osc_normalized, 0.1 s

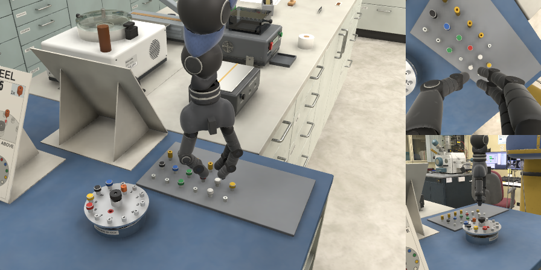R 706 -35 92, -7 -4 -100, -85 -52 9, 15, tips 0 -20 176, 15 18 178, -15 18 178. Base. Camera 490 667 659, 27 -79 -55, -95 -32 0

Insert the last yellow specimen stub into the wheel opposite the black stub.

[-0.076, -0.054, -0.042, 0.002, -0.004, 0.060, 0.80, 0.000, 0.000, 0.000, 0.000, 0.000, 0.000, 0.000, 0.000, 0.000, 0.000, 0.000, 0.000]
